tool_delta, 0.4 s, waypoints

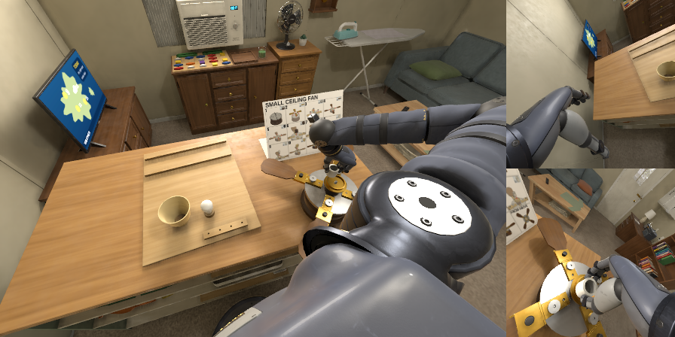R 289 540 444, 0 100 0, 98 0 18, 29, tips 15 24 124, 24 68 126, 6 68 125, -10 42 56, -22 42 51. L -465 277 -37, 0 100 0, 64 0 -77, 96, tips 15 12 123, 21 -106 124, 4 -106 125, -13 -107 122, -28 -104 102. Base. Head -40 50. Camera 760, 0 77 64, 100 0 0

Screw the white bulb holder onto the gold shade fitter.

R480520517500500502486t503517496i499492498m500494498r500500500l501499500 L500500500 B500500499 E500500
